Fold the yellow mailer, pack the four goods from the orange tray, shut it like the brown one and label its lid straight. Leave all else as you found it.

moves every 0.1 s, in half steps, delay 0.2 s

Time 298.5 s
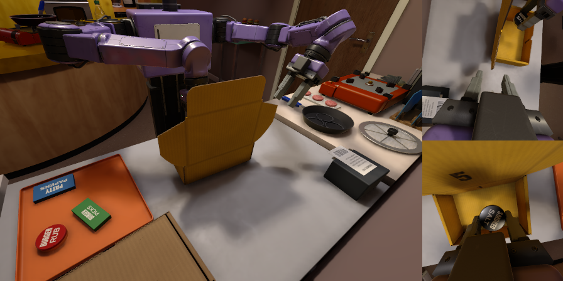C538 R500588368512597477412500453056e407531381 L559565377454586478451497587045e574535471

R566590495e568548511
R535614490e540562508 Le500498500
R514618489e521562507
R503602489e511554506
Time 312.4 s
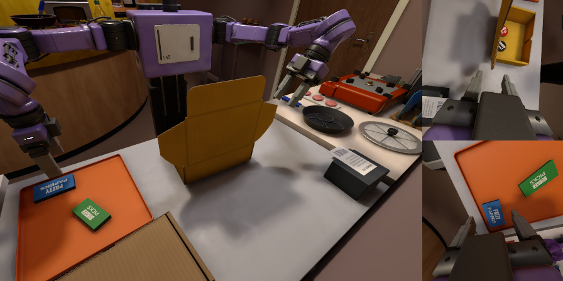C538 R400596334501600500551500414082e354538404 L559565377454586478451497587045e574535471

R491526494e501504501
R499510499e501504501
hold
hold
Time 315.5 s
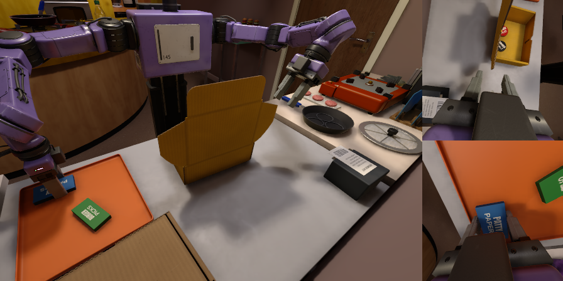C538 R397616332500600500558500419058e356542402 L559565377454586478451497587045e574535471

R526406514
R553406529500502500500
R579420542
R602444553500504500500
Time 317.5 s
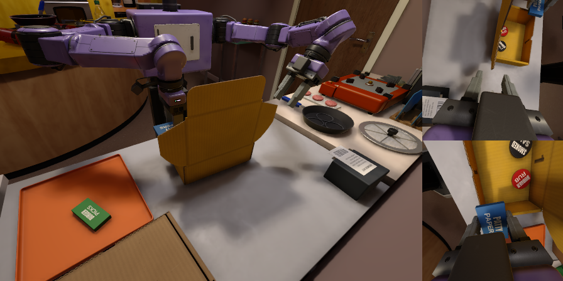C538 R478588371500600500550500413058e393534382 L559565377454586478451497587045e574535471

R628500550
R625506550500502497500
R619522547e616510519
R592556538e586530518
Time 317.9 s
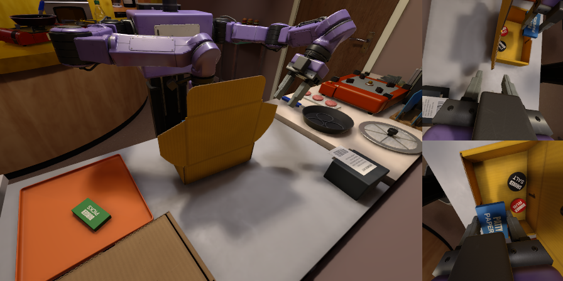C538 R499588380499600500548500412058e413533381 L559565377454586478451497587045e574535471

R561590524e561554515 Le500498500
R530616510e533566510
R511622503e513568507
R501606499e506556506
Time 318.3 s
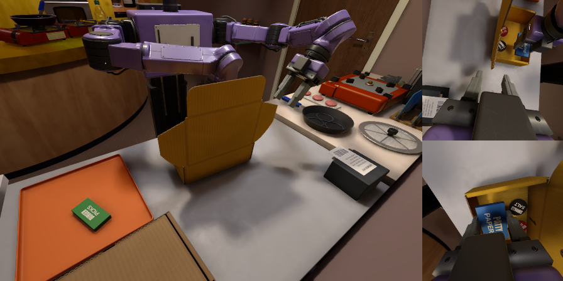C538 R515598387500600500548500412058e430536384 L559565377454586478451497587045e574535471

R497580497500500500500e503546506
R497546497e501528504
Re499510501
hold
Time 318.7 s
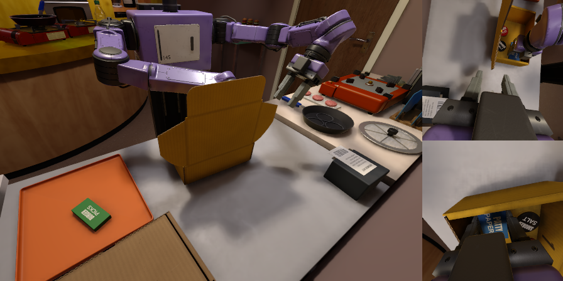C538 R515615387500600500548500412058e432546386 L559565377454586478451497587045e574535471

hold
hold
R500500500
R500500500500500500510
R500500500500500500509
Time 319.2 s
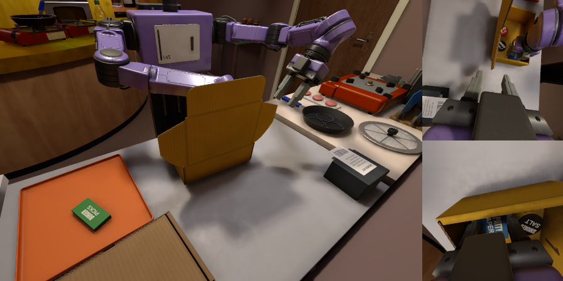C538 R515616387500600500548500412058e432547386 L559565377454586478451497587045e574535471

hold
hold
R500490500
R500472500
R500444500
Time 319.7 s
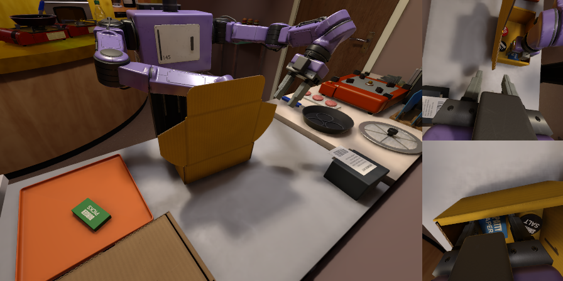C538 R515616387500600500548500412067e432547386 L559565377454586478451497587045e574535471

R499414501e497458494
R494392497e487448493
R486380492e480440492 Le500496500
R463394475500506500500e463444489
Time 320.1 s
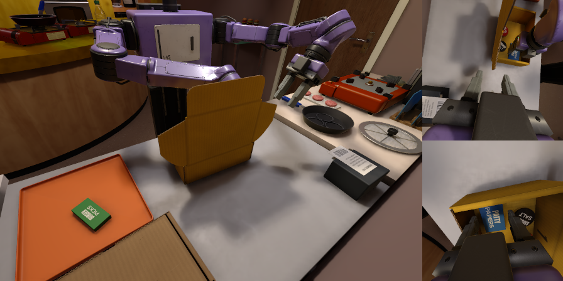C538 R515607387500600500548500412067e432543385 L559565377454586478451497587045e574535471

R433428457500514500500e432460483
R405462437500524500500e407480481
R392484427500532500500e395490484
R386496424501536501500e394492491
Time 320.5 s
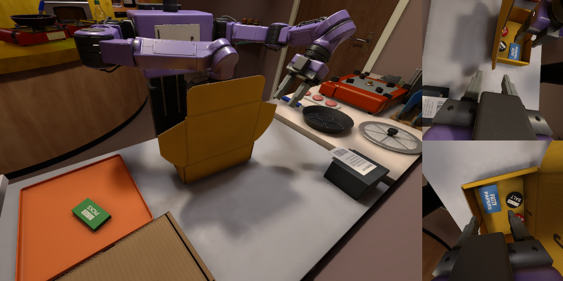C538 R508590382501600499544499410067e426534383 L559565377454586478451497587045e574535471

R386500424501538501500e400498496
R386502427501538501500
R386500427501538501500
R386502424501538501503e412500512
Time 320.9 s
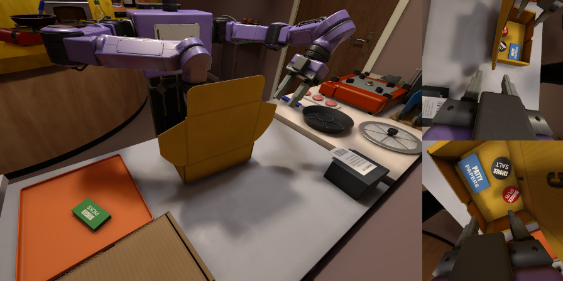C538 R490589369501600500524499403067e408533381 L559565377454586478451497587045e574534471

R388502423500536500500e417502516
R391504420499536501500e427506517
R393504417499536501500e434506519
R396506414500538503500e446508517
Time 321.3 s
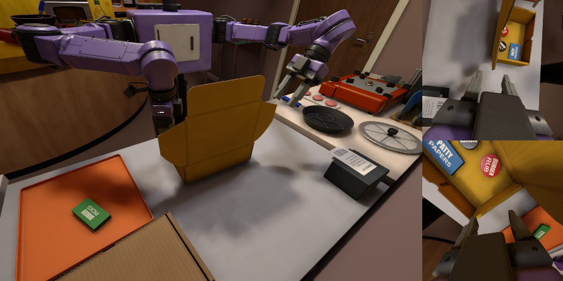C538 R471590356501600500503500400070e392533382 L559565377454586478451497587045e574534471

R400510410501538501500
R405514406500538500500
R409518402500538500500
R415518399499538501500
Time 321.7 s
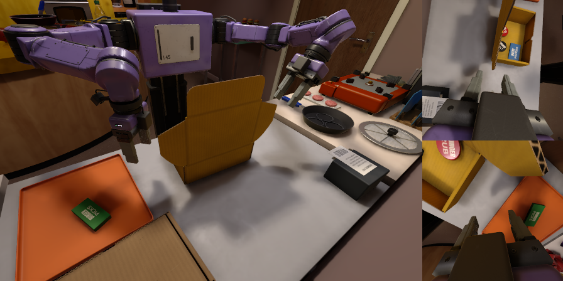C538 R453591341500600500481500402070e383534385 L559565377454586478451497587045e574534471

R417522396499538501500e510514496
R422530400499534501500e521522490
R429544407500530500500
R444552425500522500500
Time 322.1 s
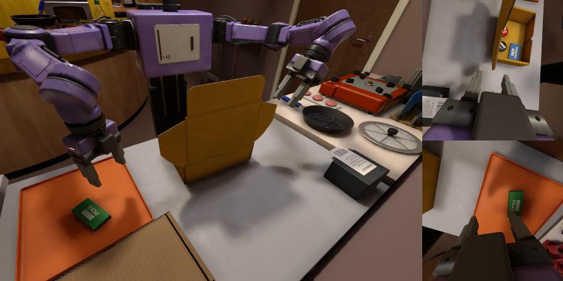C538 R439594324500600500459500409070e381535386 L559565377454586478451497587045e574534471

R466556452497514500500
R484544476
R497528492
hold
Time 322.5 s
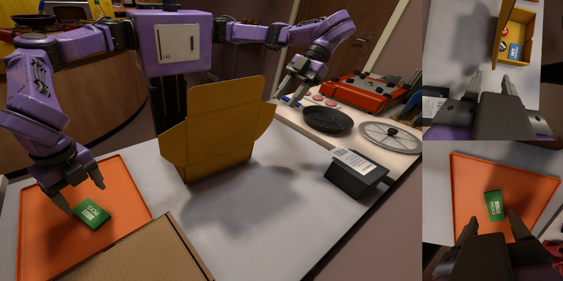C538 R430603312501600501448501415070e387539384 L559565377454586478451497587045e574534471

hold
R500500500
hold
R500500500
R500510500
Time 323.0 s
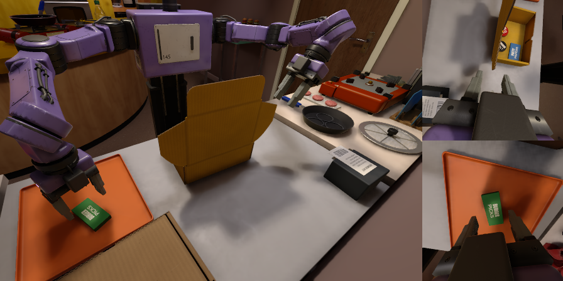C538 R430605312500600499448500415070e387540384 L559565377454586478451497587045e574534471

R500524500
R497542500
R497554500500498500500
R497552500
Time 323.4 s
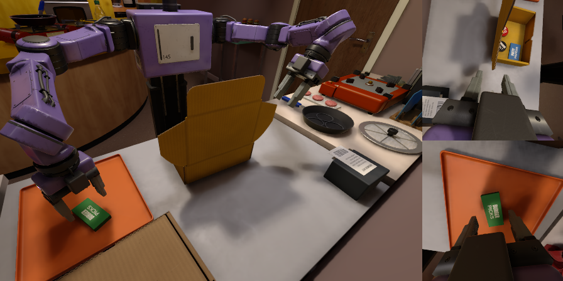C538 R430607312500600499448500415070e387541384 L559565377454586478451497587045e574534471

R499540499
R500524500500500500500
R500514500
hold
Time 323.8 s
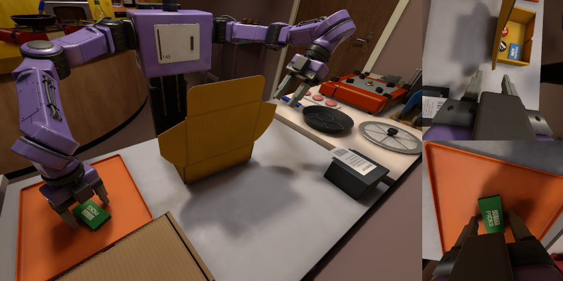C538 R429615311500600499449500414070e389543383 L559565377454586478451497587045e574534471

hold
hold
R500500500500500500472
hold
hold
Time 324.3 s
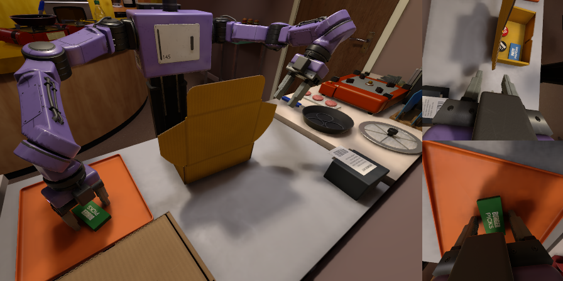C538 R429617311500600500449500414070e389544383 L559565377454586478451497587045e574534471

hold
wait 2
R500482500500500500496
R501462501
R504430507500498500500e483478503
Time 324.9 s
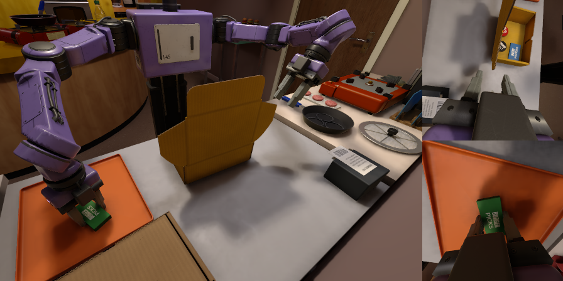C538 R429617311500600500449500414044e389544383 L559565377454586478451497587045e574534471

R513410518500492500500e476470504
R529404539500480500500e468466507
R543416559500466500500e468468510
R558436577501458501500e469480512
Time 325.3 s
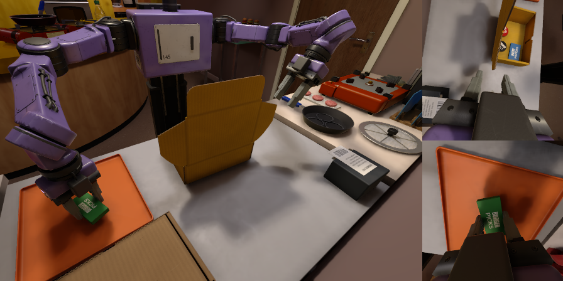C538 R430607312500600499450500414044e387541384 L559565377454586478451497587045e574534471

R567454589503454500500e477484509 Le500498500
R573466594503454500500e486488506
R577472596503454500500e494488503
R578474594500454500500e504488499
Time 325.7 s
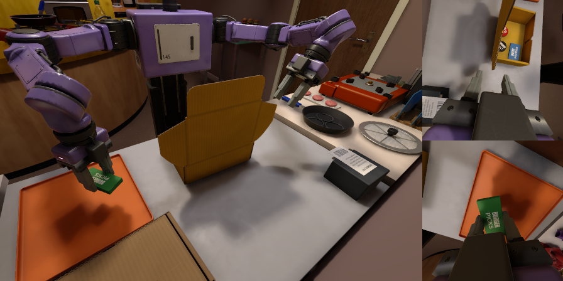C538 R438595324500600499469499405044e381537386 L559565377454586478451497587045e574534471

R581478594500454500500e508492497
R584482591500452500500e523494491
R585484590501452501500e531496488
R590490586503454500500
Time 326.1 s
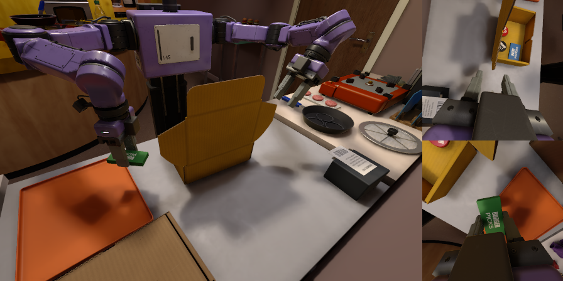C538 R451591339500600499495499400044e381535386 L559565377454586478451497587045e574534471

R591492584501454499500
R594496581501454499500
R594498579500456500500e566502484
R594512576500462500500
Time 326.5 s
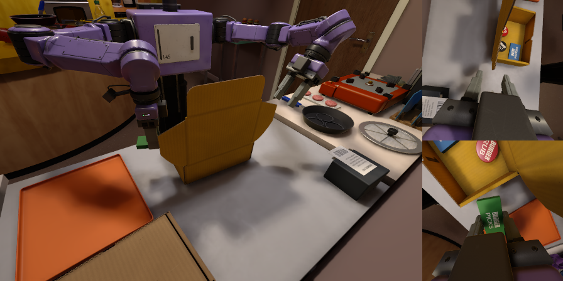C538 R466588354500600500522500403044e387534384 L559565377454586478451497587045e574534471

R590530572500470500500
R568562553500480500500
R543594537e538546496 Le500502500
R518616515e517562500
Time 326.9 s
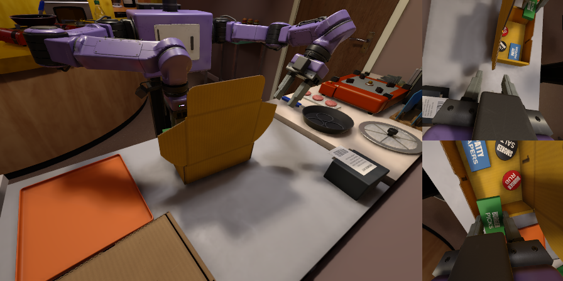C538 R481590367500600500544500410044e399534381 L559565377454586478451497587045e574534471

R506618506
R500600500
R499576499
R499544499
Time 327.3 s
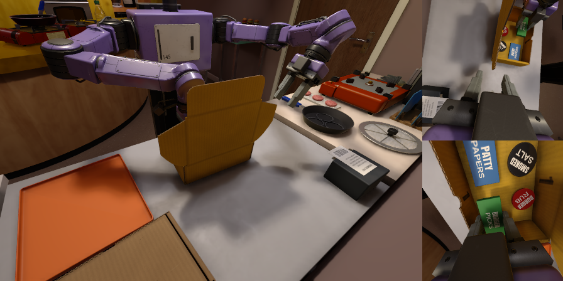C538 R487607372499600500549500413044e405542381 L559565377454586478451497587045e574534471

hold
hold
hold
hold
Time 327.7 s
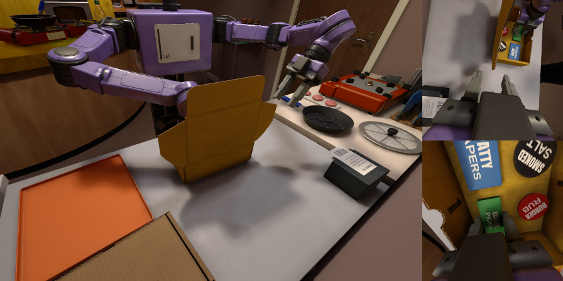C538 R487617372500600500548500413044e405546381 L559565377454586478451497587045e574534471

R500500500500500500510
R500500500500500500509
hold
hold
